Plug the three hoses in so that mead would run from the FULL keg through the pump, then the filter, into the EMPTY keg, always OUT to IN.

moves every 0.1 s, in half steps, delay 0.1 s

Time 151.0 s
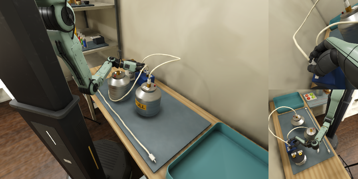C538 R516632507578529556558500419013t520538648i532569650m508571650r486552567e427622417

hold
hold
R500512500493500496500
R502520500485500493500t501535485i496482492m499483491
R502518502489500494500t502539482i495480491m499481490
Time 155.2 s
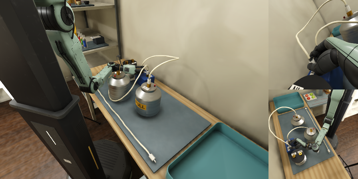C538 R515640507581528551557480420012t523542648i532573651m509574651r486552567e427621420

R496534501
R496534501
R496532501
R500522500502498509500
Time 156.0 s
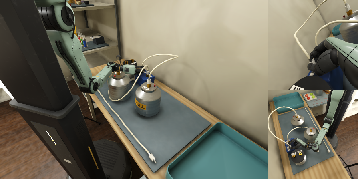C538 R515639507580529552558485420012t521542648i531572651m509574651r486552567e427622419

R500504498
hold
hold
Rt505539481i496477491
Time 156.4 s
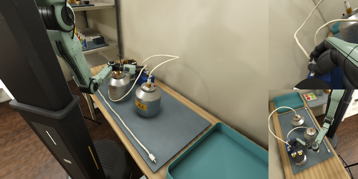C538 R515639507580529553558487420012t521541648i531571651m509574651r486552567e427622418

R500500500500500500500
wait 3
Rt503524491i497486495m498486494
Rt500504499i500498499m500497499
Rt500499500i500501500m500501500
hold
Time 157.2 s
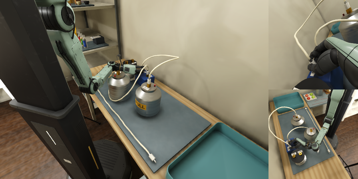C538 R515639507580529553558487420014t521539648i531572651m509574651r486552567e427622418

Ri500501500m500501500
Rt500500499i500501500m500501500
Rt500497500i499504500m500504500
Rt500493500i499509499m500507499r500498505
Rt499489500i499512499m500508499r500499506
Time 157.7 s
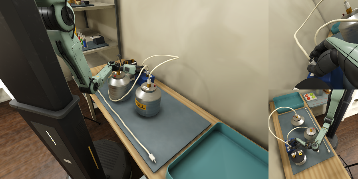C538 R515639507580529553558487420021t521537648i531575651m509578651r486552567e427622418

Rt499493500i500508499r500499506
Ri500503500m499502500r500499506
Ri500499500r500499505
Rr500498505
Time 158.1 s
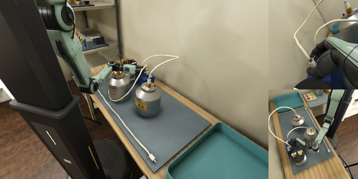C538 R515639507580529553558487420037t520529648i531585650m508584650r487550576e427622418

hold
R496496497
R484482487500500502500
R468468477496500507500
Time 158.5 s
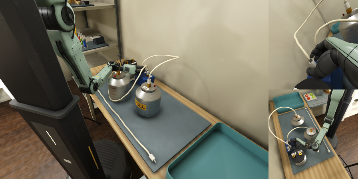C538 R515638506580529553558487420036t520528648i531584650m508584650r487548579e426622417

R447456467491500513500
R435454469486496518500
R432464482480492520500
R433472497475488522500
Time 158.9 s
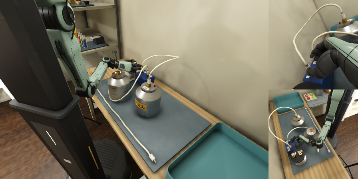C538 R502630500574542552561488422036t520528648i531584650m508584650r487548579e423623409

R439480510474484519500
R442488517472482517500
R444494517473480515500
R446502516473480515500
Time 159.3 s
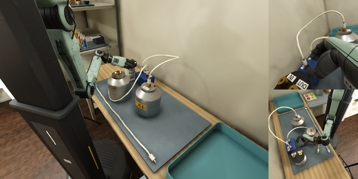C538 R488627502561562549572483433036t520528648i531584650m508584650r487548579e422623410

R447510512475478515500
R448516506475476515500
R449522502475476515500
R449528500476476516500
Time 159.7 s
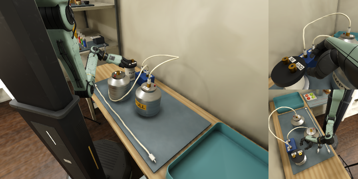C538 R476630504545578544584480450036t520528648i531584650m508584650r487548579e421623409

R449530500477476514500
R449532500477476514500
R451536502477474514500
R453540503477472514500
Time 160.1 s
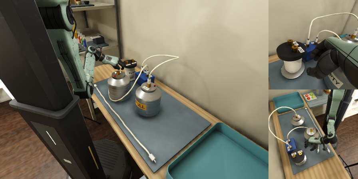C538 R465636504531587538593482467036t520528648i531584650m508584650r487548579e421624408

R456542504479470512500
R459544502481470513500
R458548494481472513500
R457548479479476514500
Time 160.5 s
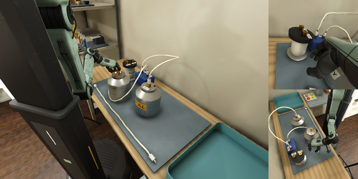C538 R453648504513596526599488494036t520528648i531584650m508584650r487548579e421624404

R457546461475480515500
R464544454477486514500
R479548463484492509500
R490544478491496506500
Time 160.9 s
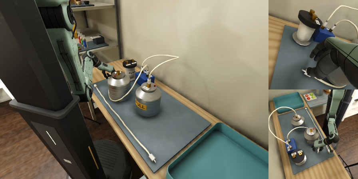C538 R444658495501599511600498508036t520528648i531584650m508584650r487548579e421624399

R496524491
R498506498
hold
hold
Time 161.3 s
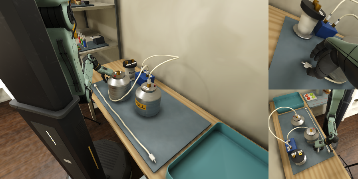C538 R443663493499600508600500509036t520528648i531584650m508584650r487548579e422624398

R500518498500502500500
R501536496502506500500
R501540496
R501534496
